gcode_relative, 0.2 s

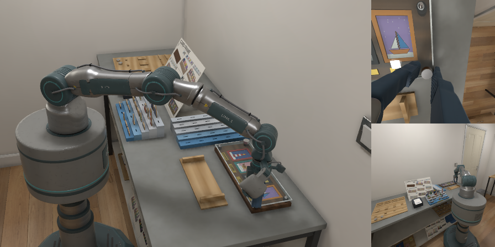R 688 -408 45, -3 -13 -99, -20 -97 14, 29. Base. Camera 278 -1373 974, 13 84 -52, 99 -14 3

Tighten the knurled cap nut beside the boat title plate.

G91 G1 X4.1 Y-0.8 Z2.2 A-0.1 B-0.5 C21.0 S29.0
